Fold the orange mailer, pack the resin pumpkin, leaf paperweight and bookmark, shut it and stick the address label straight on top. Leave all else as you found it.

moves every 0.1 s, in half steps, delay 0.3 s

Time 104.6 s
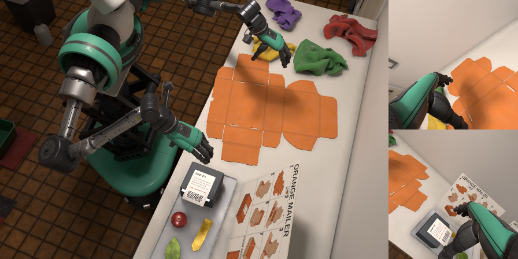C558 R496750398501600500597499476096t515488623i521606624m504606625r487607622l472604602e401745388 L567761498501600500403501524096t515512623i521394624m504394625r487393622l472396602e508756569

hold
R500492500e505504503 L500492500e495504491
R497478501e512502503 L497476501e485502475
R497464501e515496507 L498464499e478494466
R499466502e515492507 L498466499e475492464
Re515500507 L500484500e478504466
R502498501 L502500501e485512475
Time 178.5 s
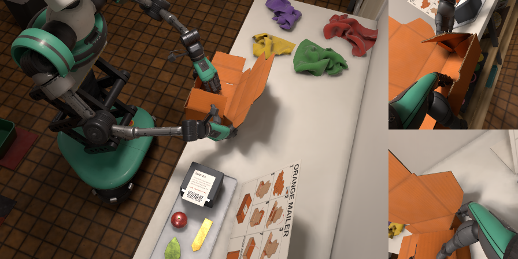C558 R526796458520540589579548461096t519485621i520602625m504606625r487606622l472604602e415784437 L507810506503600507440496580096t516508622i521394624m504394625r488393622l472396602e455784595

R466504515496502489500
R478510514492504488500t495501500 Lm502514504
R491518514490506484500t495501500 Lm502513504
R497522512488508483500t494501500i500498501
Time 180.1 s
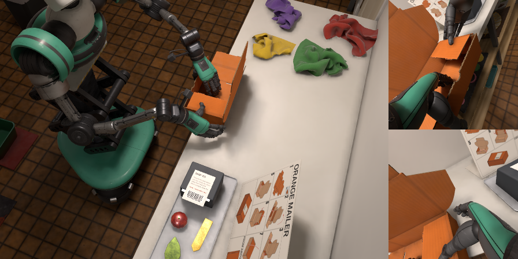C558 R516798459551555566564527428096t515482619i521606624m504606625r487607622l472604602e396798443 L507810506503600507440497580096t516508622i521394624m504393625r488393622l472396602e455784595

hold
hold
hold
hold
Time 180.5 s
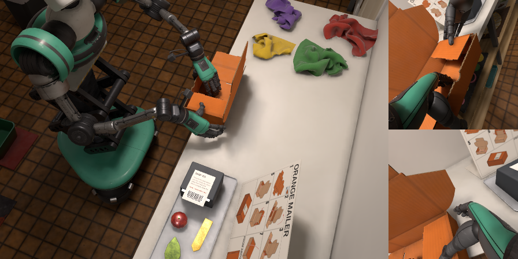C558 R516798459551555566564527428096t514481619i521606624m504606625r487607622l472604602e396798443 L507810506503600507440497580096t516508622i521394624m504394625r488393622l472396602e455784595

hold
Lm502513502
hold
Lt500500501
hold
Lt500499500
Rt493504501
Lt500499500
Lm502513503
hold
Rt494504501
Lm502514503
Lm502514504
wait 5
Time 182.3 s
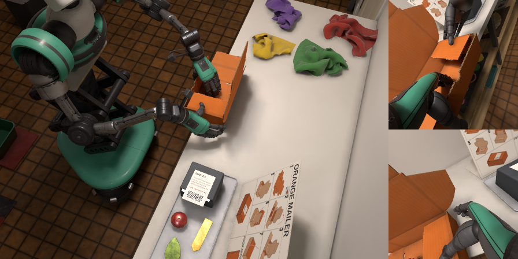C558 R516798459551555566564526428096t514481619i521606624m504606625r487607622l472604602e396798443 L507810506503600507440496580096t516509623i521394624m504394625r488393622l472396602e455784595

hold
Rt494504501
hold
hold
Lt499499500
hold
Rt495504502
Lm503513503
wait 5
Rt494504501
R501510503495504502500t498510504i500493502m500497500r500497500l500498501 Lm502513502
R496508503492512512500t500517505i500487502m500492500r500491500l500494504
R492506503488522521500t500520505i500485501m500488500r500489500l500492504
R492504503486528525500i500490500m500488500r500489500e525492503 Lm502513503
R493504501486530525500t499516504i500491499m500488500r500489500l500495502e530484492
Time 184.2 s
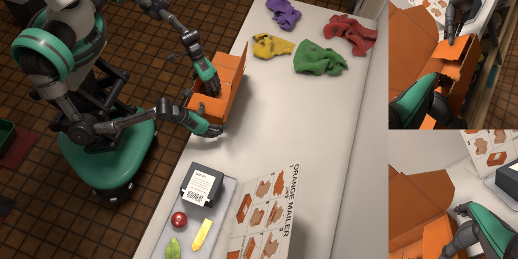C558 R515798459551556565563527427096t515482620i521602625m504604625r487604622l472603603e396798443 L507810506503600507440496580096t515508622i521394624m504394625r488393622l472396602e455784595

R492506498488530525500i500490500m500488500r500489500l500493503
R492504498487530527500t497513501i500489500m500488500r500489500l500488503e539480496 Lm502514503
R492504498487528527500t497516501i500490500m500488500r500488500l500485502e543472489
R495504497486526525500t497516501i500495500m500495500r500494500l500487500e540470485
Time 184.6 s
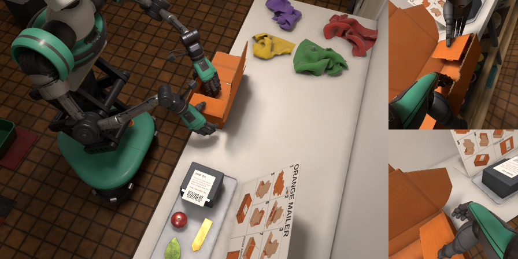C558 R512798460551569552544531416080t518492624i521586625m504588625r487589622l472595607e401797444 L507810506503600507440496580096t515508622i521394624m504393625r488393622l472396602e455784595

R498504499491520514500i500496500m500495500r500495500l500496500e524480487 Lt500500501
R502506501497512501500t498515501r500497500l500498500 Lt500500501
R506508501500506496500t499515501l500499500 Lt500499500
R508508502498504495500 Lm502515503
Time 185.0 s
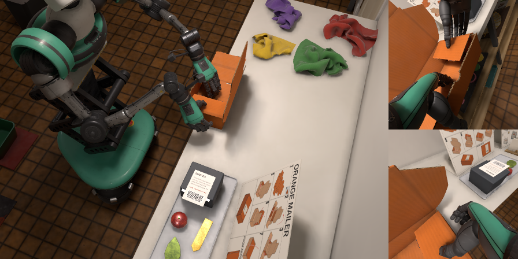C558 R510798460547580539524531408063t517498624i521575626m504576625r487578622l472578609e408792442 L507810506503600507440496580096t515508622i521394624m504393625r488393622l472396602e455784595

R507506503498504495500t499513500
R506506505500506496500t499513500
R505508509501510507500t499513500e515492507
R501510512500516520500t499514500e533478504 Lm502515504
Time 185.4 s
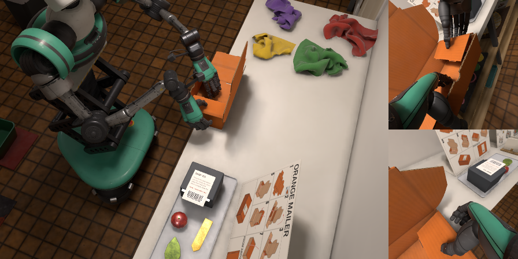C558 R510797461550578538521531407055t516504625i521574626m504574625r487575622l472577609e409791442 L507810506503600507440496580096t516508622i521394624m504393625r488393622l472396602e455784595

R499510513497518525500t500506499i500496499m500498499r500494500l500495500e543468502
R498512514494518526500t500505499i500495499m500497499r500492500l500493500e544466501
R499514513486510525500t499503500e541464497
R499518513478502523500e537462495
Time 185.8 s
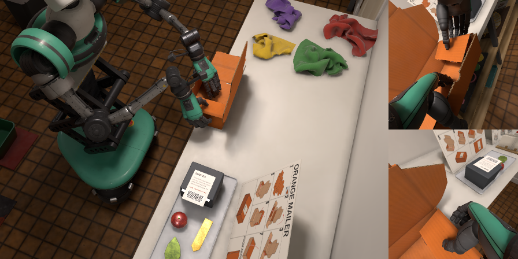C558 R510798463548580536513534407046t516513625i521573626m504574625r487575622l472576609e412790443 L507810506503600507440496580096t516508622i521394624m504393625r488393622l472396602e455784595

R498522514474496523500t497502500e535462496 Lm502514503
R497524516474496523500e533464500
R498524514476496522500t497500500i500495499e532466502
R499524511479496521500i500493499e529468505
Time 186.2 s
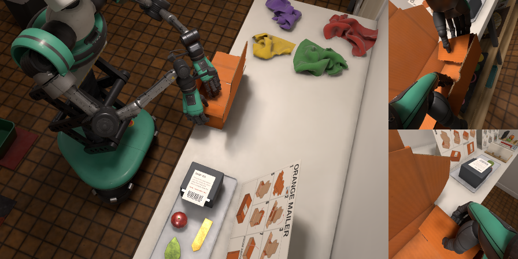C558 R509799465536590525502526403042t518515624i521572625m504571625r487567622l472570609e420782442 L507810506503600507440497580096t516508622i521394624m504394626r488393622l472396602e455784595

R498526510480496519500t498501500i500491499e527468508
R498528508482498520500t498503500e530458503
R496534503484498519500t498504500m500499500e526460501 Lm502513502
R496538498489498519500t498505500i499490499e519472502
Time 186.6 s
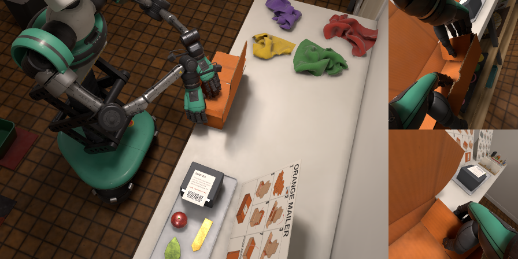C558 R507804466522597511502510401044t517514624i521574625m504571625r487567622l472570609e427775442 L507810506503600507440497580096t516508622i521394624m504394626r488393622l472396602e455784595

R499530497t498511499i499487498m500495500r500496500l500495500
hold
Rt498510499i500490499
Rt498507499i500492499m500499500
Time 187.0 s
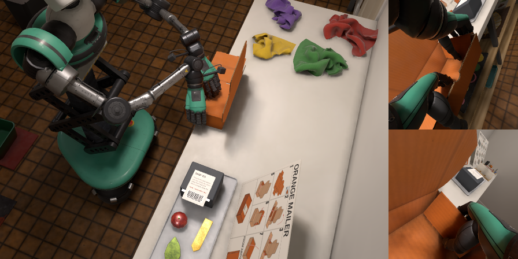C558 R506809466510600501502501400042t518514624i521572625m504570625r487567622l472570609e432767443 L507810506503600507440496580096t516508622i521394624m504394625r488393622l472396602e455784595

Rt497504500i500494499m500501500
Rt497503500 Lm502514503
Rt497502500i500495499
R500512500t498513498i500490498m500498499
R497512496t499523496i500485496m500495498e499496493
R496512494t499523496e499492488
R496510494502500501500t498524495i499482496m500494499r500498500l500498500e498492486
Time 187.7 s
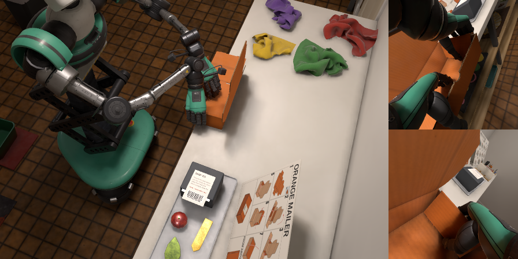C558 R506809466509600502502502400041t517514624i521571626m504568625r487563622l472565609e432767443 L507810506503600507440496580096t516508622i521394624m504394625r488393622l472396602e455784595

R495508491t498524495i499482496e498494486
R495508491t498525494m500495499e496494485
R495508491504500500500t498527493i499483495e493496481
R493508490510500498500t498529493i499483495e489498475 Lt499500500
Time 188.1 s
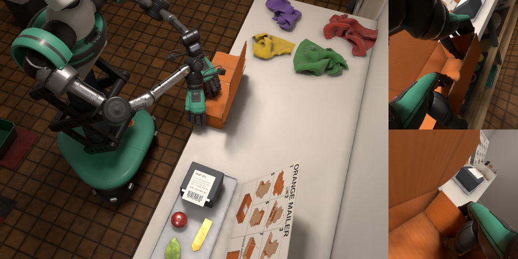C558 R505809466509600502502502400035t518517624i522569625m504565624r487563622l472564609e432765441 L507810506503600507440496580096t516508622i521394624m504393625r488393622l472396602e455784595

R494508489514500498500e484500473 Lm502514504
R494506489514498498500t497531492i499483495e483504475
R494506489515500496500t497533491i499483495e481508474 Lm501514504
R493506490515500496500t497534490
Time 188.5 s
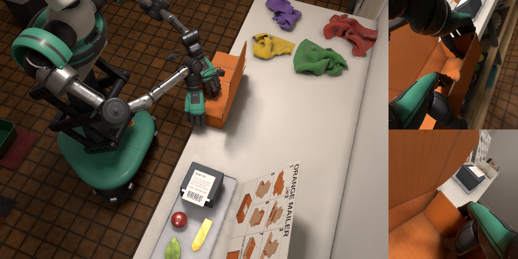C558 R505809465511599506502506400033t519517624i521567625m504562624r488561622l472563609e431764437 L507810506503600507440496580096t516508622i521394624m504394625r488393622l472396602e455784595

R494506489515500496500t497535489i499482494
R494506489515498496500 Lm501513503
R494504489512500497500t496536488i499482494m500498500
Rt496537488i499482494m500498500
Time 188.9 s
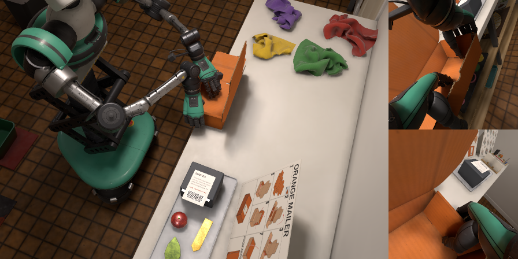C558 R505809465514598517502516401032t519517625i521566625m504561623r488561622l472563609e428765433 L507810506503600506440497580096t516508622i521394624m504394626r488393622l472396602e455784595

Rt496538487i499481494
Rt497539486m500498499
Lm500513502
Lm500512502
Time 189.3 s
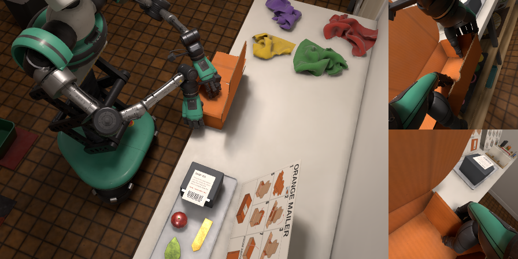C558 R504809465517596524503524403030t519517625i522565625m504560623r488561622l472563609e426766430 L507810506503600506440497580096t516508622i521394624m505394626r488393622l472396602e455784595

hold
R499504493499498502500t496526494i499487496m500499500
R500506496494498504500t499506499i500497499
R503506499486498507500t500499500i500501500m500501500r500501500l500501500
R504506502483500508500i500502500m500502500r500502500l500502500
R506506505483500508500t499502500
